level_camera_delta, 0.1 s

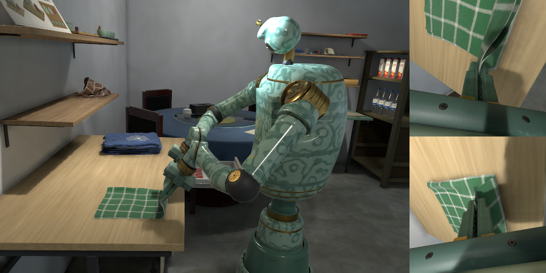R -130 508 1247, -56 83 -3, 83 56 1, 3. L -121 509 1037, -56 83 -2, 83 56 3, 3. Base. Camera 1397, 1 26 97, 100 -5 0

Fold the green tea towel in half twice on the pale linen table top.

R500500500500500500499 L500500500500500500499 B502500500
